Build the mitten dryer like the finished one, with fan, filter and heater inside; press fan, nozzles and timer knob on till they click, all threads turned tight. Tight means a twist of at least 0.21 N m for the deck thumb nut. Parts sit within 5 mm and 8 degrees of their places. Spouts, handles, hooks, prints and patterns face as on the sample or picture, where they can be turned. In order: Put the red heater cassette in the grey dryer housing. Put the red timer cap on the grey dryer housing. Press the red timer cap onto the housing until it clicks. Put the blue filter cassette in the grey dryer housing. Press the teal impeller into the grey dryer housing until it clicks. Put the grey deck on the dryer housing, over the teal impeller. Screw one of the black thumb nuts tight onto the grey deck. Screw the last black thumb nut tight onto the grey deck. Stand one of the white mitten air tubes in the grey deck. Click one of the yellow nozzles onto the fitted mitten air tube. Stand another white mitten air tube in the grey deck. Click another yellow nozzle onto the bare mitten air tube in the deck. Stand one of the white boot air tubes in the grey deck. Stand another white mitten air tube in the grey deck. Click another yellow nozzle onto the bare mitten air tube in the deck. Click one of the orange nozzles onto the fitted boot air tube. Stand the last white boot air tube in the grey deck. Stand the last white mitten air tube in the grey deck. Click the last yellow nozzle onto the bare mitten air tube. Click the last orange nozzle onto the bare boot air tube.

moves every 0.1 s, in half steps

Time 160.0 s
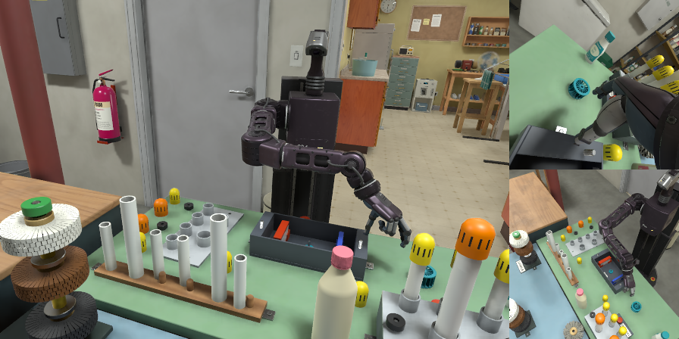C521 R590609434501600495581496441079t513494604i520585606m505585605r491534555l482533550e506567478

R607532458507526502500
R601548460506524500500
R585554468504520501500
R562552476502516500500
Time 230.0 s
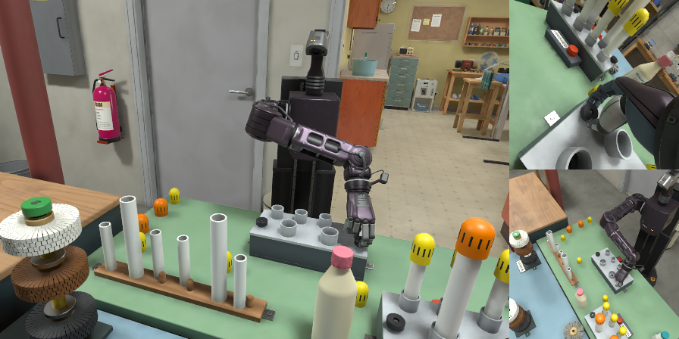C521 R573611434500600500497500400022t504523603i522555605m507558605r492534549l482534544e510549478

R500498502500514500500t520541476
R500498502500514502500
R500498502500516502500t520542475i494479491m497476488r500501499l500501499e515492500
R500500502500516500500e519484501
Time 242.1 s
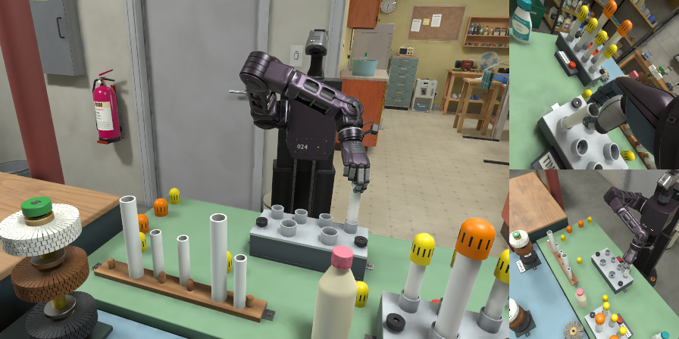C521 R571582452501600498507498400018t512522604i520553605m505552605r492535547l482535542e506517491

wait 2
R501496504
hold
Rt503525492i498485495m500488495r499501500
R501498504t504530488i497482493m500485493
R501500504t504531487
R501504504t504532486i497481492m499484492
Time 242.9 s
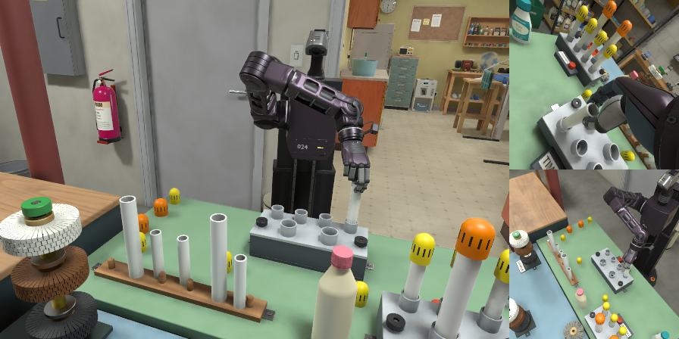C521 R571582452501600498506498400018t512522604i520553605m506552605r491536547l482535542e505517491

R500510502
R500514502
R503516503
R503520503502500500500
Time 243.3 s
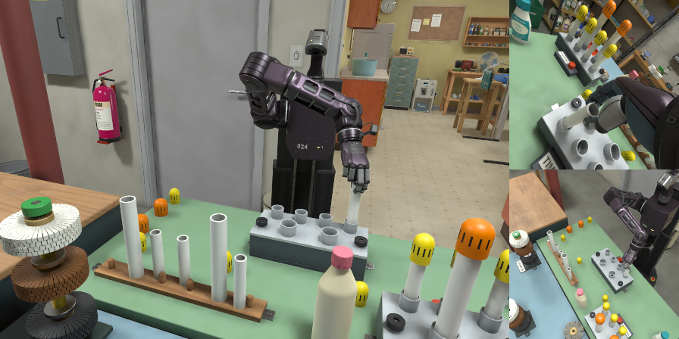C521 R570583452502600497506497400017t511523604i522552605m506553605r491536547l482535542e505517491

R502522501t507532486i495483493
R500524502500500498500
R500524502
R502522501t508532486m498483492
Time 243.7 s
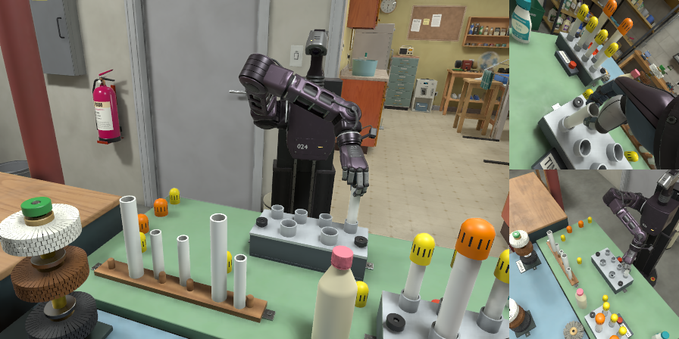C521 R570586452503600496506496400017t511523604i522552605m506553605r491536547l482535542e505518490

R502518501
hold
Rt508532485i495481492
hold
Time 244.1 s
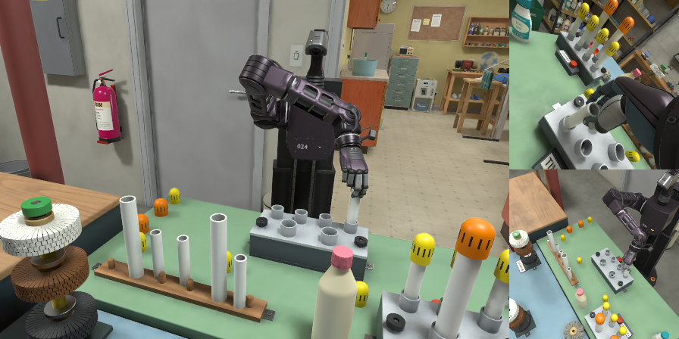C521 R570587452503600497506496400016t512523604i521552605m503551605r491536547l482535542e505519490

Rt507531487i496481493m502485493
R502508501t503515496i499490497m501493497
R502504501t498500500i501499500m499500500
R504502501t497497500i500501500m499502500
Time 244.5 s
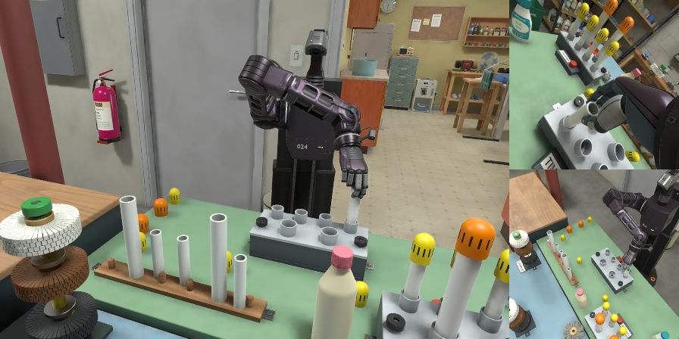C521 R570587452503600497506497400018t514522604i521554606m503551605r491536547l482535542e505519490

Rt498496500i500503500m499504500
Rt499490500i500511499m500513500r500499502l500499502
R500500502t500482500i499519499m501522500r500498503
R500486502t501487500i499515500m502517500r500498505l501498505
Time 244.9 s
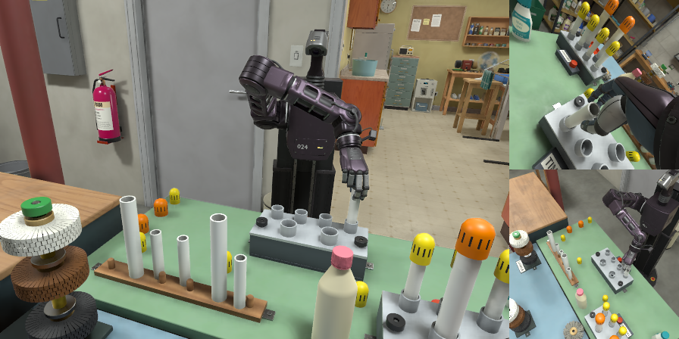C521 R571587452503600497506497400039t512512605i521564605m502564606r491535549l481534544e505519490

R500468502t501493500m502509500r500499503l500500503
R501452498i499502500l500500502e496476516
R502450491t500501500m501500500r500500502l500500501e498476515
R499456473l500500501
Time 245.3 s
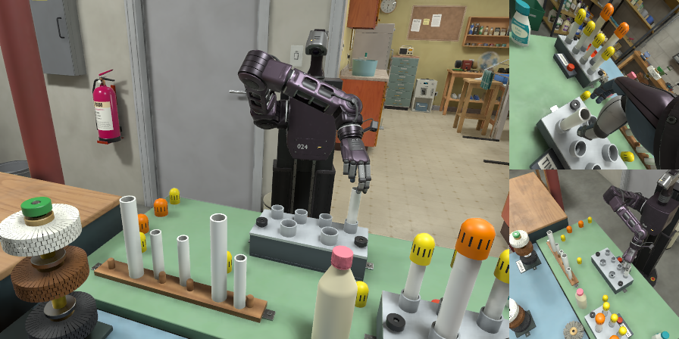C521 R570579451503600497506497400055t513505604i520572605m505573605r491534552l481533547e504515492

R496468453
R494486429502500501500r500500502l501500501
R492504411l501500501
R492528405r500500502
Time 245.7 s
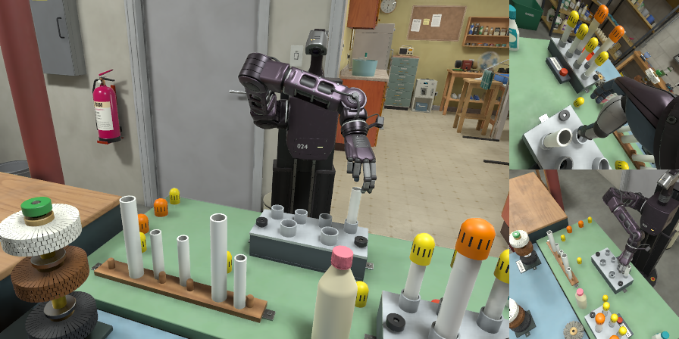C521 R569576439502600499506499400054t513506604i520572605m505573605r491534554l482533548e505519490

R493550407500500502500l500500501e525552469
R493568415l500500501
R495582425
R495592433
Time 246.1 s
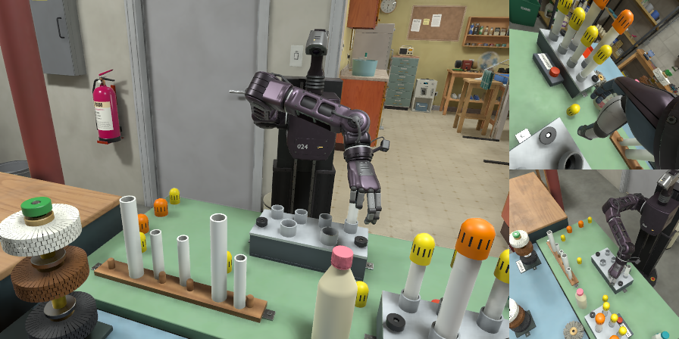C521 R567588421501600500506500400054t513506604i520573605m505573605r491534555l482533549e510530483

R495598437498502500500
R496598443
R497598449499500502500
R498586459
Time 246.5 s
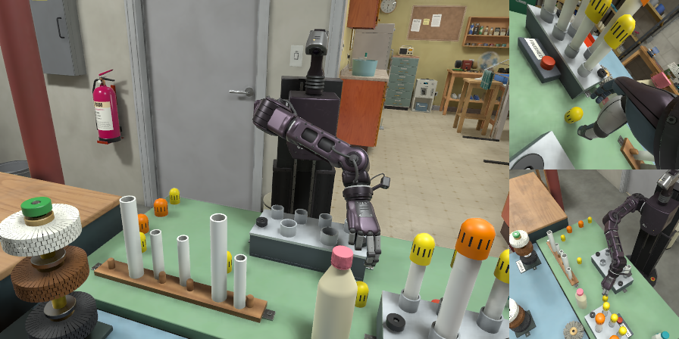C521 R566607409501600500506500400054t513506604i520573605m505573605r491534556l482533549e516547479

R501566471e523570494
R500540484
R500518494500500500500
R500504500
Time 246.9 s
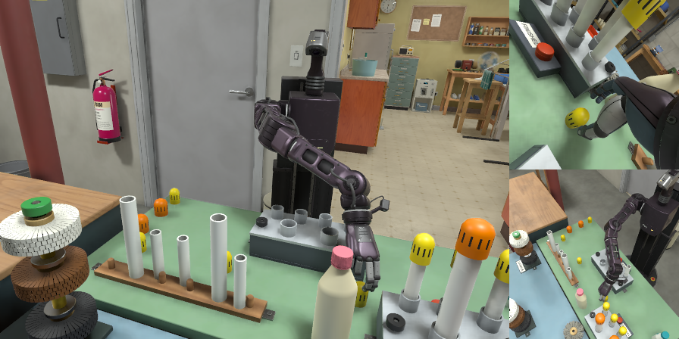C521 R566616405500600500506500400054t513506604i520573605m505573605r491534556l482533549e520557478

hold
hold
R502520501t500505500i500495500m500495500
R503540503
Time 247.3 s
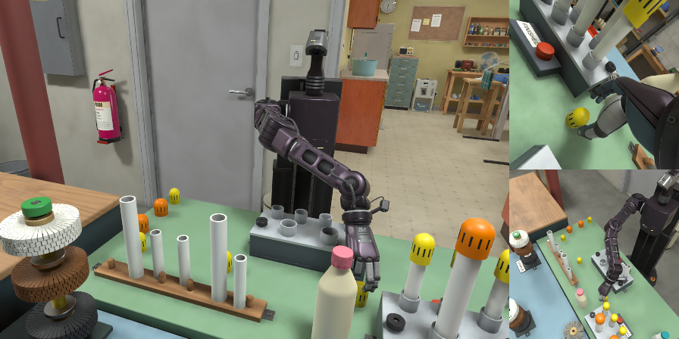C521 R566617405500600500506500400052t513507604i520572605m505572605r491534556l482533549e520557478

R503548503t500505500m500495500
R501538504t500505500i500495500m500495500e496546501
R501522504t500504500i500495500m500495500e492540502
Rt500504500i500495500m500495500
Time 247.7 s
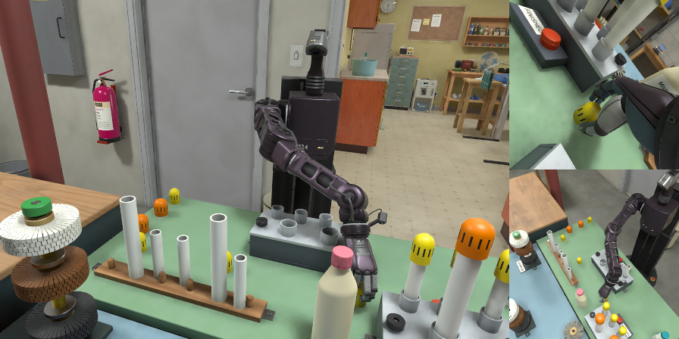C521 R566625405500600500506500400039t513513604i520565605m505565605r491534556l482533549e520565478

Rt500504500i500495500m500495500
Rt500504500i500495500m500495500
Rt500504500i500495500m500495500
R500496502t500499500i500494500m500499500
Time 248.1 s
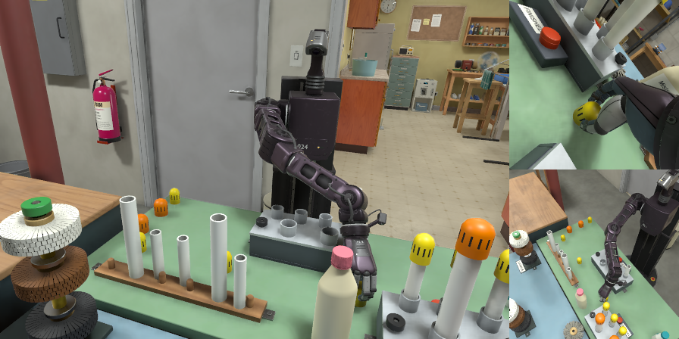C521 R566625405500600500506500400032t513516605i520560606m505560606r491534556l482533549e520566478

R501480506t500504499i500498499m500498499
R502458510t501511498i499496499m500495498r500500498l500500499e483486498
R503428520500496500500t501519496i499495498m500492497l500500498
R505406530500494500500i499493498r500500497l501500498
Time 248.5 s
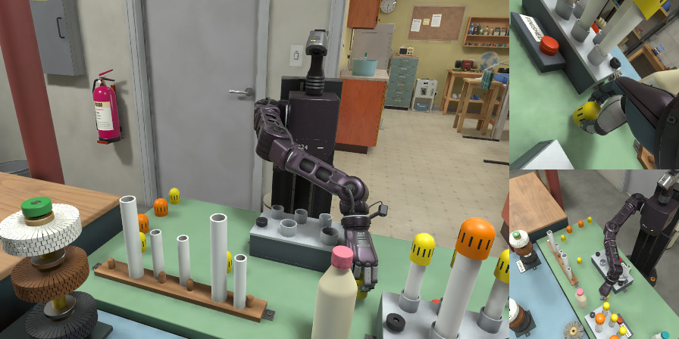C521 R566618407500600500507500400030t513517604i520559605m505559605r491534554l482533549e516563478

R505392538500492500500t501517496i499492498m500491497l501501498
R507392544500490500500r500500498l501501498
R507392546500490502500r500500498e469428510
R506394550500490502500r500500498l500500498e476422512
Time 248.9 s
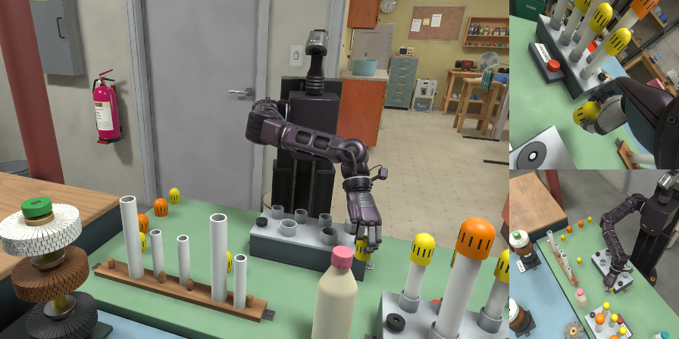C521 R567597414500600499513499401029t513517604i520559605m505559605r491534552l482534546e509550478

R508396556500488502500e475424517
R509402562500486500500r500500498l500500498e474434519
R511410569502486500500e474440521
R511422576502484500500e476434527
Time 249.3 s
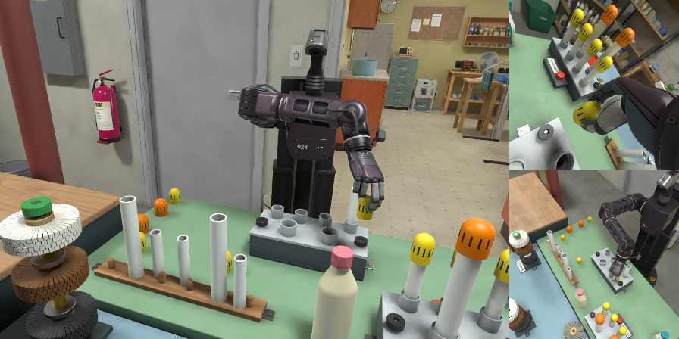C521 R568578426499600499521499402029t513517604i520559605m505559605r492534550l482534544e503536482

R512438590500482502500r500501498l500501499e474436529
R514460597500480502500e473436534
R513484594500480502500e474452529
R513504583502482500500e478472520
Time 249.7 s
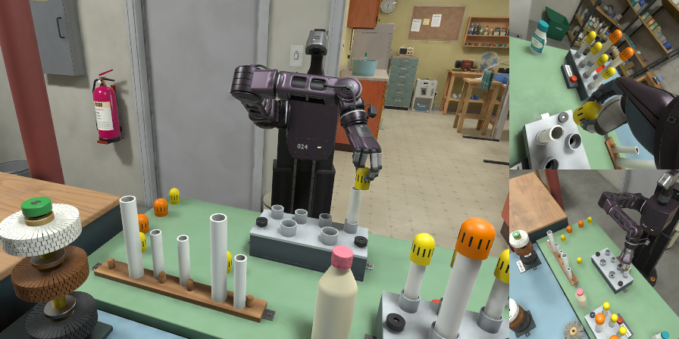C521 R570569443499600498534499406029t513518604i520559605m505559605r492535548l482535543e498524488

R509518560502488500500
R506524533502492500500
R503520514
hold
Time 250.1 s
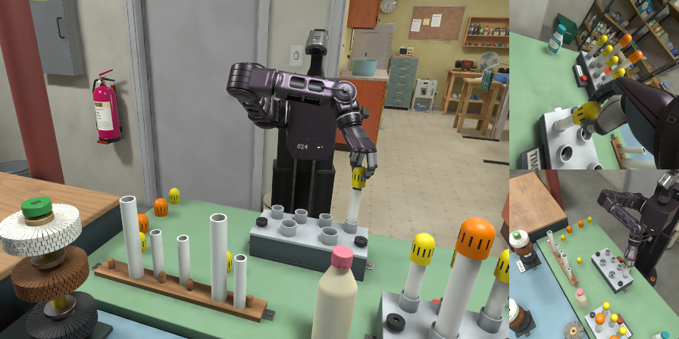C521 R571573452499600499540499408029t513518604i520559605m505559605r492535548l482535543e496524489

hold
hold
hold
R502504501
R500508502
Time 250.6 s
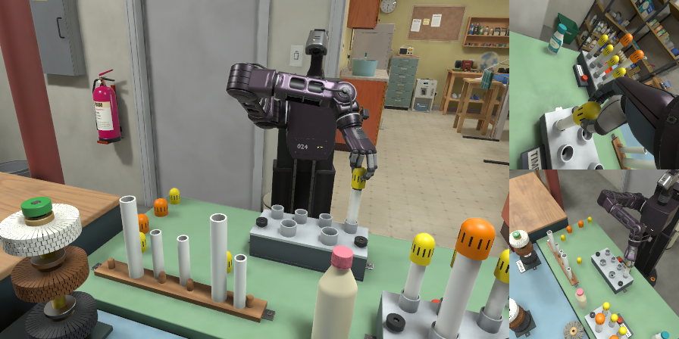C521 R571573452499600499539500408029t513518604i520559605m505559605r492535548l482535543e496524489

R500512502
R500512502
R502512501
R502512501498500500500
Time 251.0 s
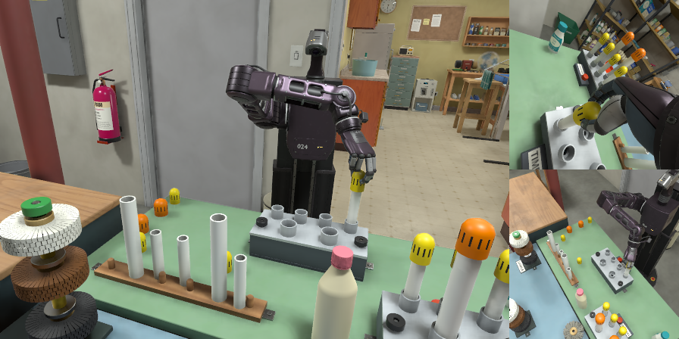C521 R571576452499600499539500408029t513517604i520559605m505559605r492535548l482535543e496525488

R503512503
R503514503
R502516501
R502518500
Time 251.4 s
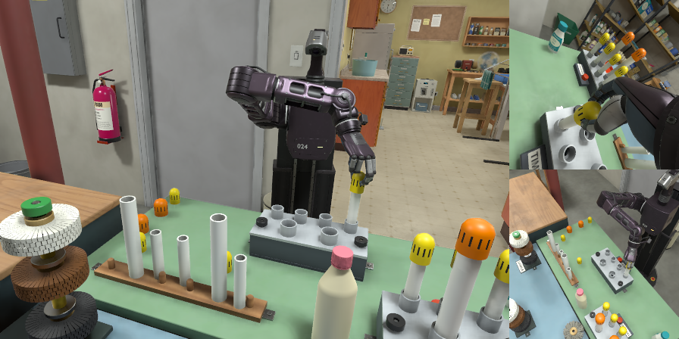C521 R571577452499600498539498408029t513517604i520559605m505559605r492535548l482535543e496526488

hold
R502500500500500500500
hold
hold
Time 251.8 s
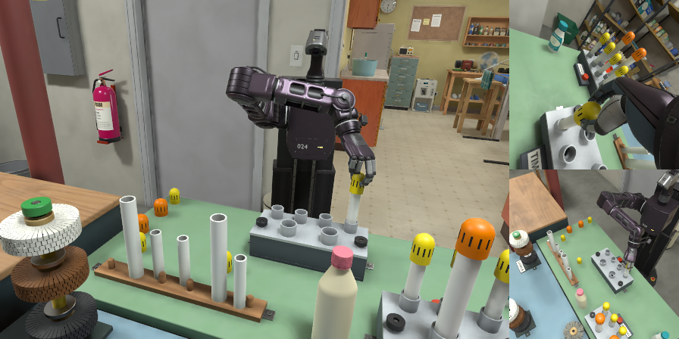C521 R571577452499600498539498408029t513517604i520558605m505559605r492535548l482535543e496526488

hold
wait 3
R500502502502500501500t502529490i499486496m500486495r500501500
R500504500t505542480i498479492m499480491
R500504500t505542479i497478492m499479491
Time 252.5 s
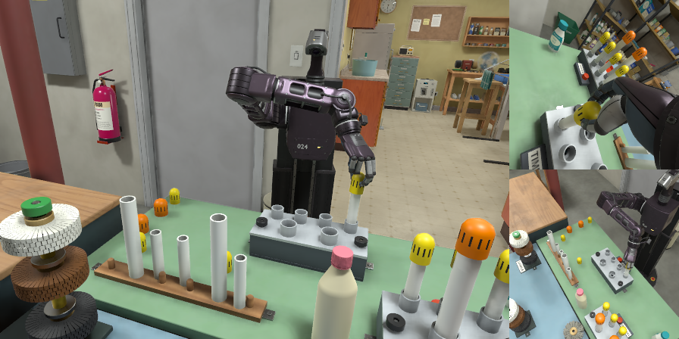C521 R571577452499600499539499408028t513518604i521558605m505558605r492535548l482535543e496526488

Rt505542479r500501499
R500506502m500479491
R502510501500500500500i497477492
R502514500
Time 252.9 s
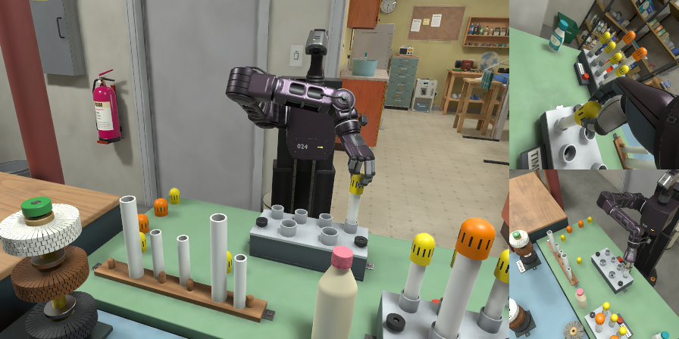C521 R571578452499600498540499408027t513519604i519559605m502558605r492536547l482535543e496526488

R500518500
R500524500
R500528500
R500530498
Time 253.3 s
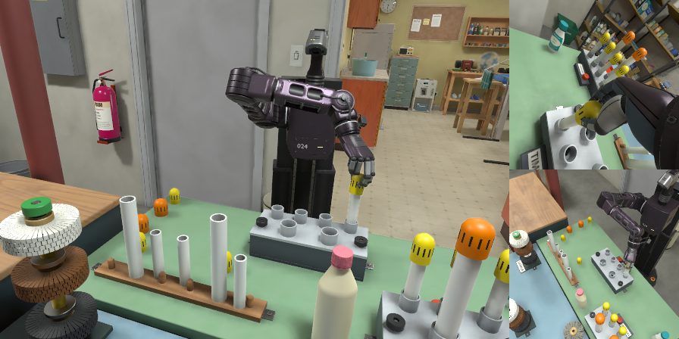C521 R571578452499600498540498408027t514520604i518559605m501558604r492536547l482535543e495527488

R500534498
R501532498
R501536498
R501536498
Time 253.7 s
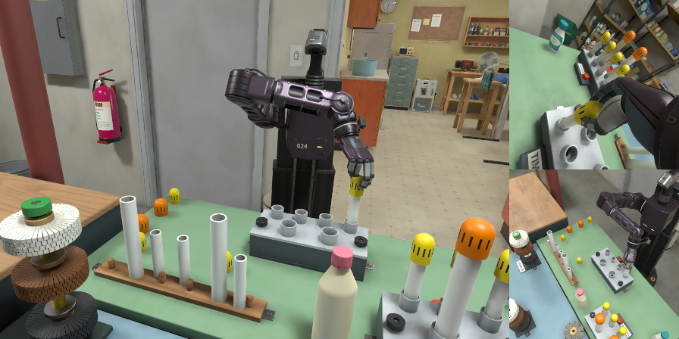C521 R571579452500600497540497408027t514520604i518559605m501558604r492536547l482535543e495528487

R501536498
hold
R503504495502500501500
hold
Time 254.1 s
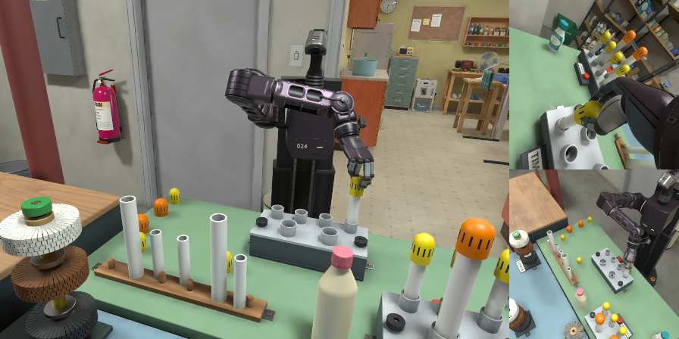C521 R571579452500600498540498408027t514520604i518559605m501558605r492536547l482535543e495528487

R503506495
hold
hold
hold
R500504502500500502500t502529489i500484495m503485494
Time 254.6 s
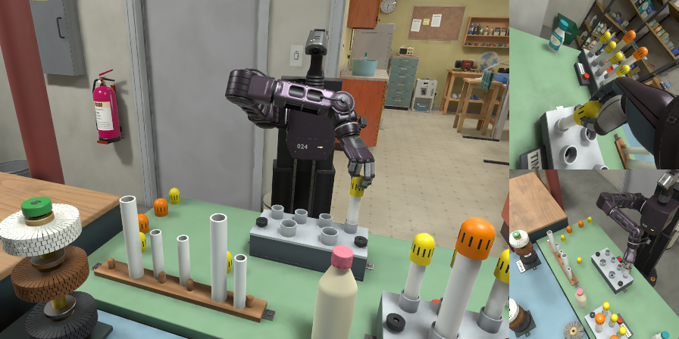C521 R571579452500600498540498408027t514520604i518559605m501558605r492536547l482535543e495527487

R500502502t500507498i500496499m501496499
Rt500499500i500502500m499501500
R502498501t499497500i499504500m499503500
R502482501t499493500i499507500m499507500r500500501l500500501
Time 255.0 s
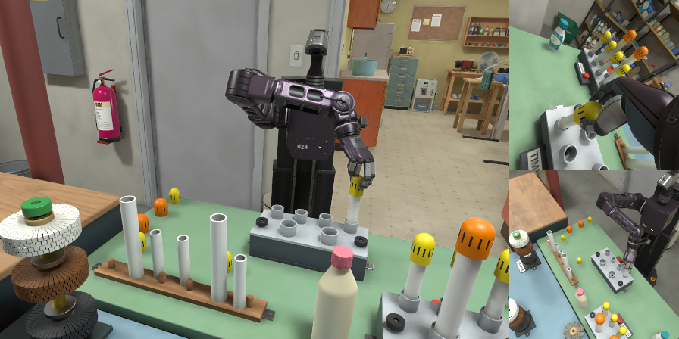C521 R571579452499600498540499408033t514516604i518562605m501561605r492536547l482535543e495527487

R500460502t499490500i500511500m501512500r500498503l500498502
R491446498t499492500i501506500m503508500r500498505l500499502
R475440492t499497500i502502500m503503500r500499504l501498504
R448440482m503500500r500500502
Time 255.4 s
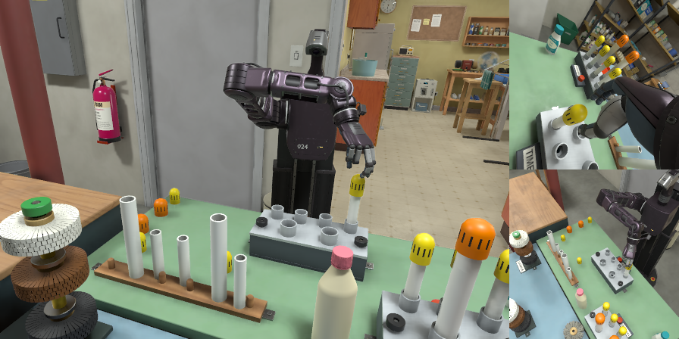C521 R568568450499600498540499408049t513508604i519569605m504569605r492534552l482533546e493524490

R421442473r500500502l500500503e439490530
R399456466502500500500t500501501m501500500l500500502e427502531
R391472461r500500502e427514531
R387488461r500500502l500500501e427526529
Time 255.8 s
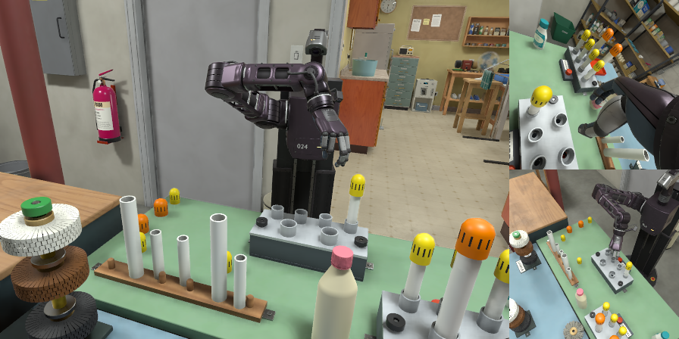C521 R548561443500600499540499408048t513509605i520569605m505569605r492534554l482533549e480524495

R386498459l500500501e433530527
R389506460e440532525
R389512460e447534526
R389516460e453534524
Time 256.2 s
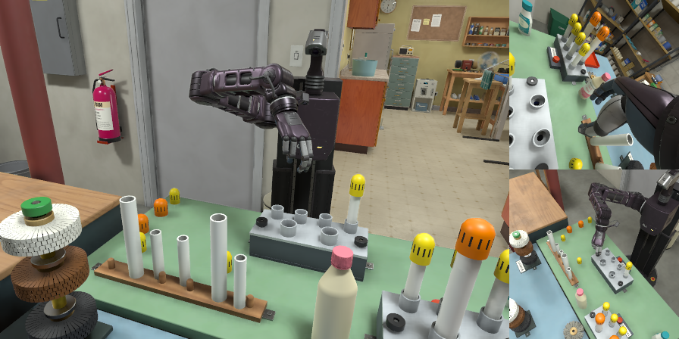C521 R525562435500600499540500408047t513509605i520569605m505569605r492534555l482533550e468530501

R386518459e458534521
R389522460500500500500e464534519
R389524462e471534516
R391528461e478530512
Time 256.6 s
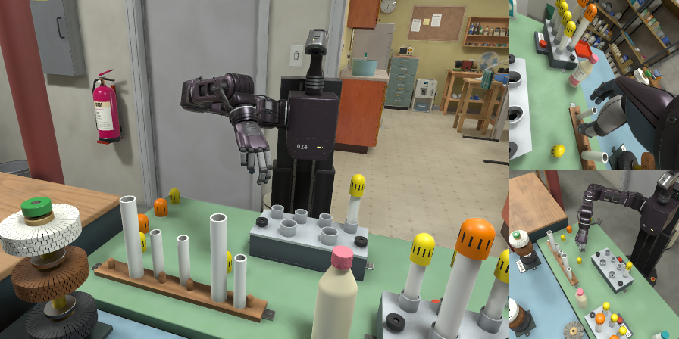C521 R502567427500600500540500408047t513509605i520569605m505569605r492534555l482533550e461537504

R391530461
R393536461
R393542461
R400552463
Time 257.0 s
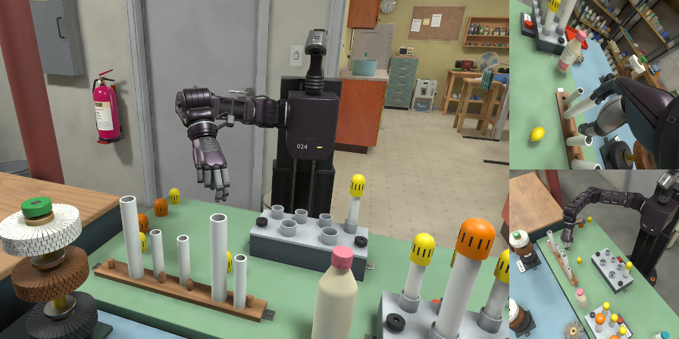C521 R481574419500600500540500408047t513509605i520569605m505569605r492534555l482533550e459543504

R407562468
R425576474
R444586481
R467580490
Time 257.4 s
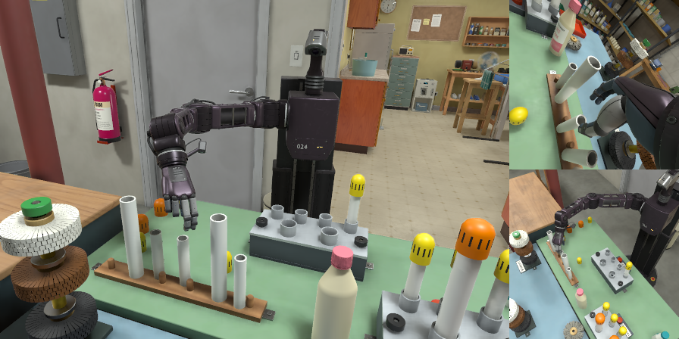C521 R466590414500600500540500408047t513509605i520569605m505569605r492534555l482533550e461552500

R484564496
R498536500
hold
hold
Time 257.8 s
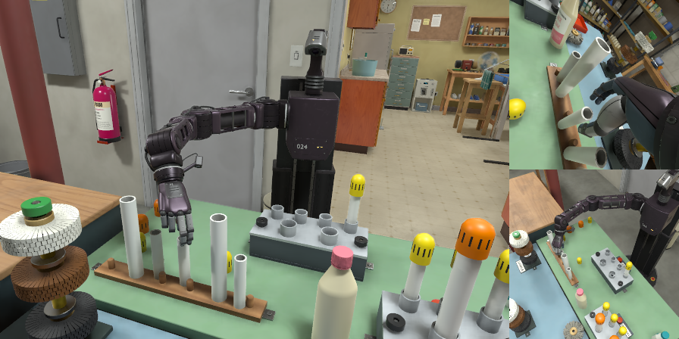C521 R465597413500600500540500408047t513509605i520569605m505569605r492534555l482533550e461556500

R502498501
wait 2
R504506501t500504500i500495500m500495500e500496502
R504514501502500500500
R504516501t500504500i500495500m500495500
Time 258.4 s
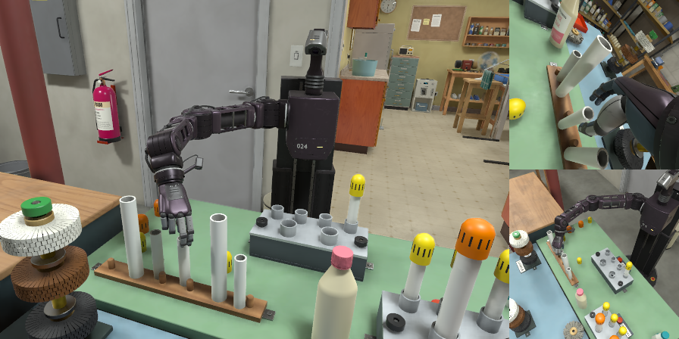C521 R465598413500600500540500408041t513512605i520566605m505566605r492534555l482533550e461556499

R502516501t499505500i500495500m500495500
R502512501i500495500m500495500
R503510503t500505500i500495500m500495500
R503506503t500505500i500495500m500495500
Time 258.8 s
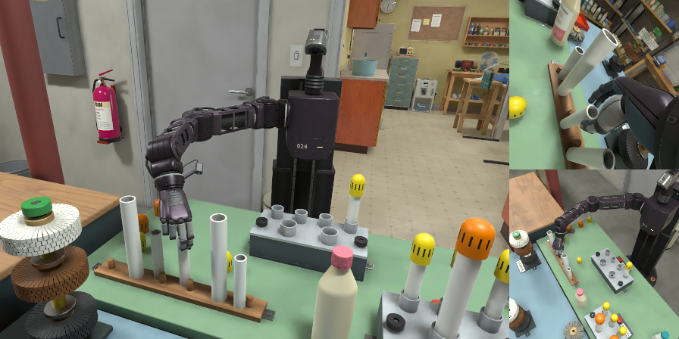C521 R466601413500600501540500408031t512517605i520560605m505560605r492534555l482533550e461557499

Rt500506500i500495500m500495500
Rt500506500i500495500m500495500
Rt500506500i500495500m500495500
Rt500501500i500495500m500499500
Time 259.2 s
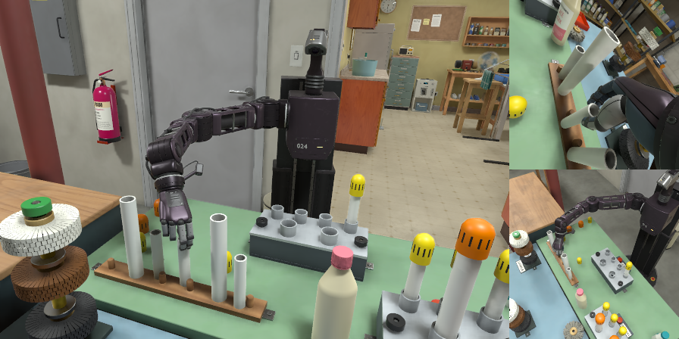C521 R465602413500600501540500408021t513521605i520555606m505555606r492534555l482533550e461558499

R502494501t500507498i500498499m500497499
R502478501t501515495i499495498m500494497r500500498l501500498
R505456503t502523492i498492497m500491496
R513430511t502522492i498490496m500490495r500500498
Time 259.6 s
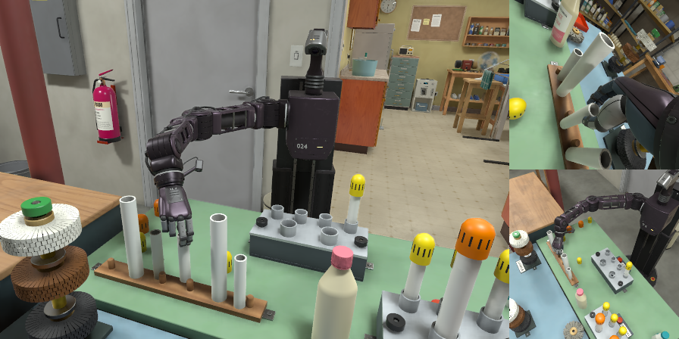C521 R466598413500600501540500408019t513523604i520554605m505555605r492534553l482533548e461556499

R525414518t502521493i498489497m499489496r500500498l500500498
R541408531500498500500r500500498
R555412540500496500500i499489497r500500498l500500498e481454530
R569422546500494500500r500500498l501501498
